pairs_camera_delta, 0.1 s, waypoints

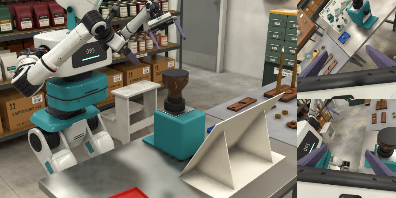R -98 -178 1362, 28 25 93, 73 57 -37, 128. L 117 -287 1820, 37 82 -43, -91 42 3, 128. Base. Camera 729, -1 -93 -36

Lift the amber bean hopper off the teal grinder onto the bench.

R: position x=-1 y=+0 z=+0 rotation rx=+0.0 ry=+0.1 rz=+0.0 | L: position x=+0 y=+0 z=+0 rotation rx=+0.0 ry=+0.0 rz=+0.1 | base forward=+9 left=+0 turn_left=+7.4
